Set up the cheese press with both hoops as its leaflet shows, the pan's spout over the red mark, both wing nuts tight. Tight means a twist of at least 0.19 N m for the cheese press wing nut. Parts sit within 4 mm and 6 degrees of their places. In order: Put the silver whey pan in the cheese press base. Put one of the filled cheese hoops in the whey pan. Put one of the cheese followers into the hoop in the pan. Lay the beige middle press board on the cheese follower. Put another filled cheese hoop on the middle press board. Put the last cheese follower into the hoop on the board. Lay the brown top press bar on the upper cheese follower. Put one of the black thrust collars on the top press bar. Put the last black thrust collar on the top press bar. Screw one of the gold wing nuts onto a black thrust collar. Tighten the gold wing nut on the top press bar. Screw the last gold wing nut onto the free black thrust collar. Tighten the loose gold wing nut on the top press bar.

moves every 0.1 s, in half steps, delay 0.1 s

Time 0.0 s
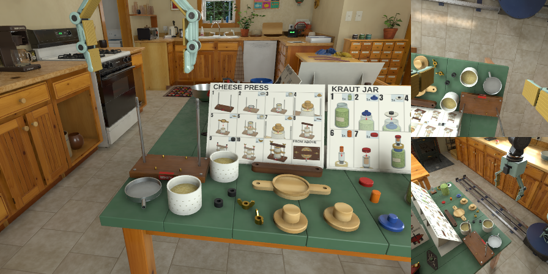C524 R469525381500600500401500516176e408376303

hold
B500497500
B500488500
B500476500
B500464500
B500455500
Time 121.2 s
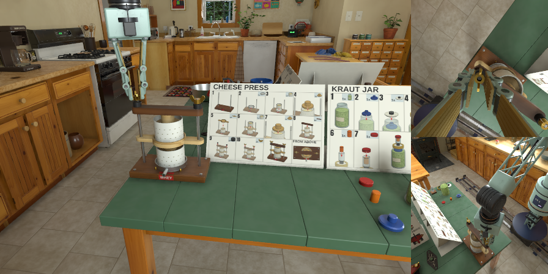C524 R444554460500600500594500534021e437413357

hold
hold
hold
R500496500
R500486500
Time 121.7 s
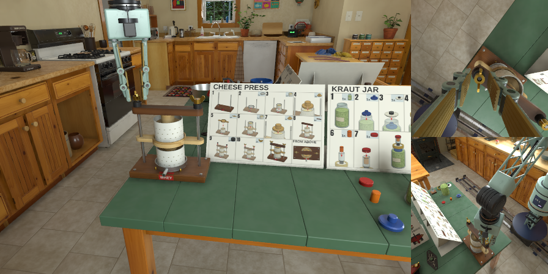C524 R444555460500600500594500534037e437413357

R500474500
R502466501
R507468505
R521480507
R532494511
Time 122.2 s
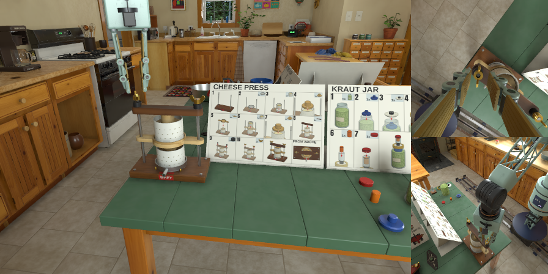C524 R445547460500600500594500534037e437411355

R532502511
R521502505
R509500503
hold
hold
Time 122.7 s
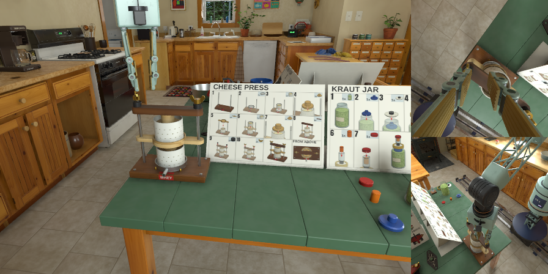C524 R451547462499600500594501534037e440413356

hold
R500508500500500500463
R501516498
R502520494
R503518486
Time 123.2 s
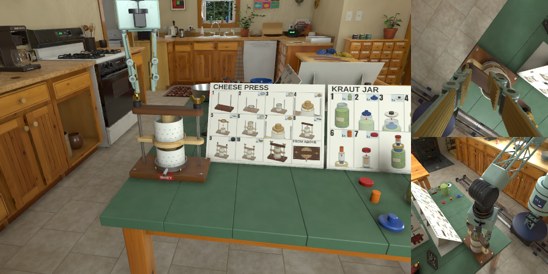C524 R451549462500600500594500534032e440413357

R503514473501494498500
R495504465501490498500
R482496460501488498500
R469498466500488500500
R456500480498490499500
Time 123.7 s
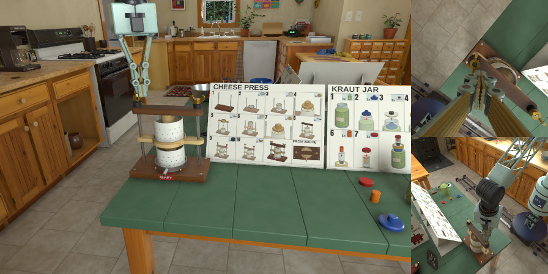C524 R449551454500600501591500541000e439409352

R451500496498488499500
R452500517497488501500
R460500535497488501500
R475502548499488502500
R490502554499490502500
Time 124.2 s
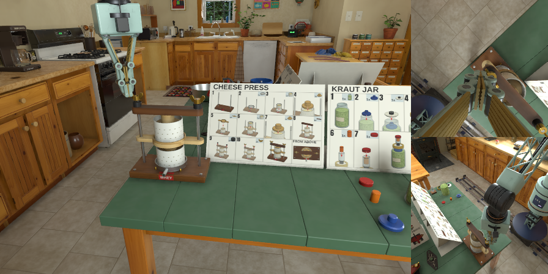C524 R437551457500600500586500551000e433409353

R513502549500490500500
R528502541502488501500
R542500525504488501500
R552502510504488501500
R551502486502488501500
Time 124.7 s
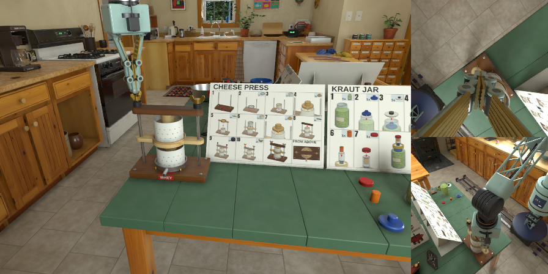C524 R443552467500600499580501560000e435418361

R545500469503490499500
R533498454503490499500
R514498448501488498500
R492498451498488499500
R475500457498488499500
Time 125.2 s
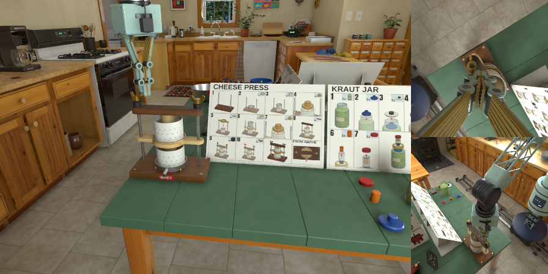C524 R451552457500600501573500568000e441411355

R461500472498488499500
R451500489498490499500
R449500512496490499500
R454500528498488499500
R464502543497488501500
